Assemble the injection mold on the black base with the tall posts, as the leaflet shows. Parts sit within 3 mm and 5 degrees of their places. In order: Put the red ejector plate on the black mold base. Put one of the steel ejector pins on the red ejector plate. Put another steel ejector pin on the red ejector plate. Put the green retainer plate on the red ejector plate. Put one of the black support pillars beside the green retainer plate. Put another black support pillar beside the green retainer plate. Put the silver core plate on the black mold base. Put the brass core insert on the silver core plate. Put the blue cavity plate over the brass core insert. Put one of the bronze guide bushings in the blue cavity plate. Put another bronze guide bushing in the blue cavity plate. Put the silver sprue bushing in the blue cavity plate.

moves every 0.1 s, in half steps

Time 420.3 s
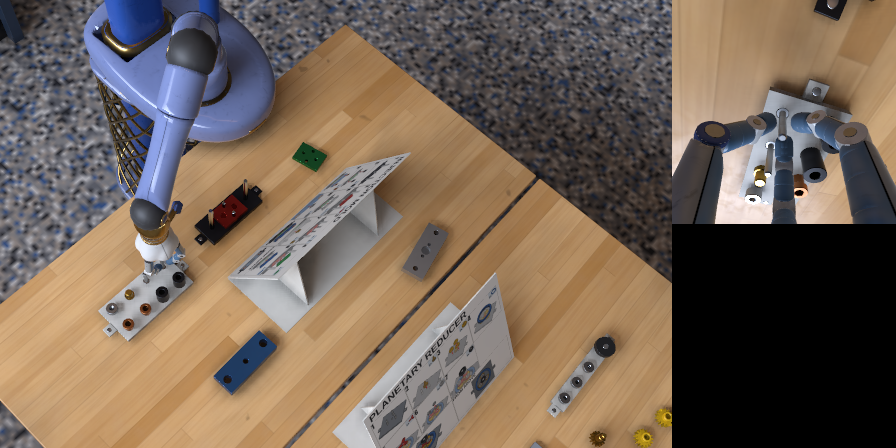C564 R438922425500600500560500420015t500484647i514508646m487508646e458804483

Rt500505500i496498500m504498500
Rt500505500i496497500m504497500
Rt500505500i496497500m504497500
Rt500505500i496497500m504497500
Rt500503499i496498498m504498498
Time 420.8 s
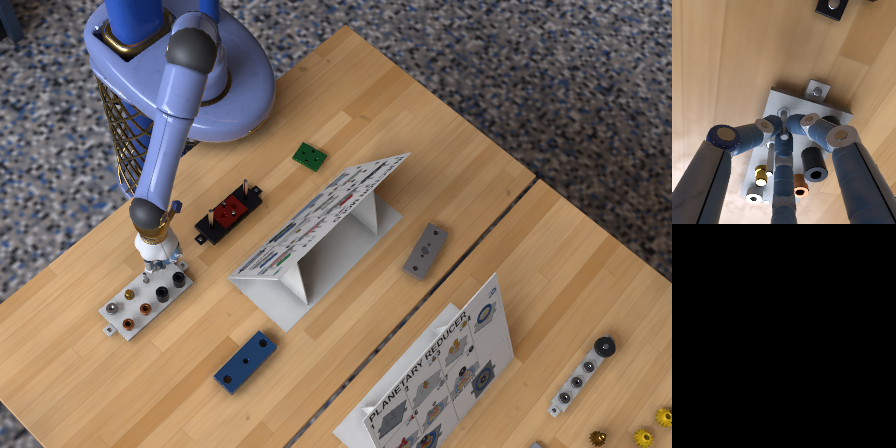C564 R438922426500600500560500420005t500490647i510506648m491505648e458804483

Rt500506496i491495494m509495494
Rt500510493i486492490m514492490
R500496500t500511494
R500484500i487493492
R501468504t500510495
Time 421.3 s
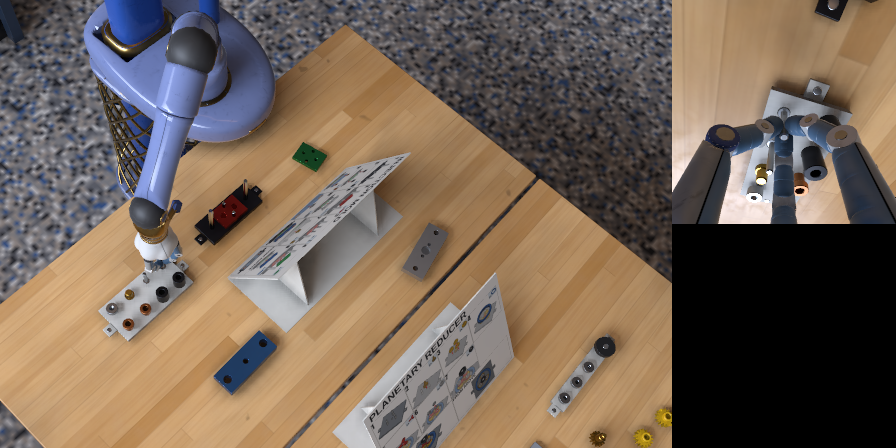C564 R438921426500600500560500420003t500491646i509505646m493504646e458803484

R503450521
R508438544
R512438572
R519446594
R529458607
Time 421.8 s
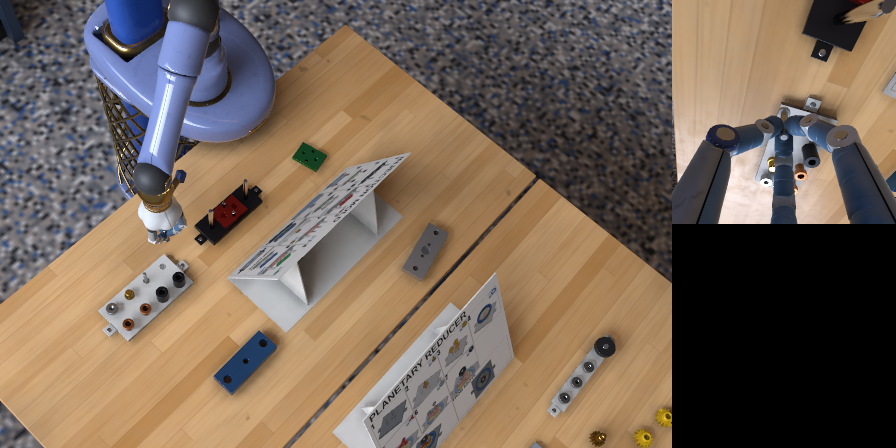C564 R441907439500600499560499420003t500490646i509505646m493504646e458791501

R543470607
R567488595
R588506576504500501500
R603522554
R606534536
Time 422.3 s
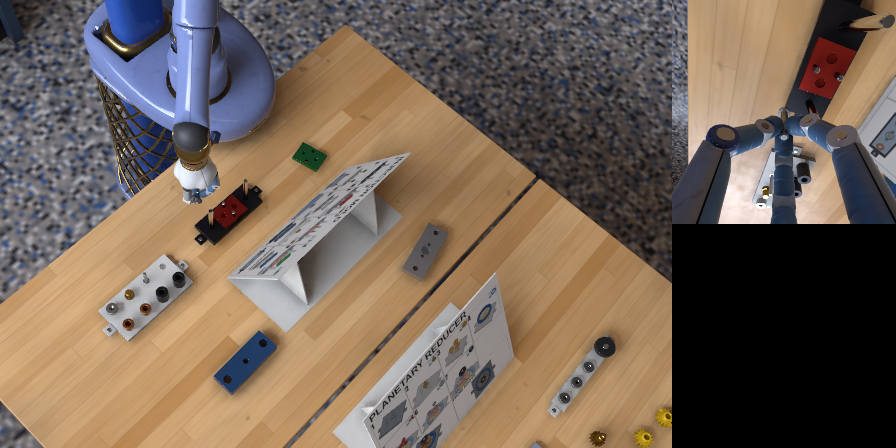C564 R460905461499600500560500420003t500490646i509505646m493504646e460784519

R597542524502500500500
R578546518
R547542511
R519534505
R506518503
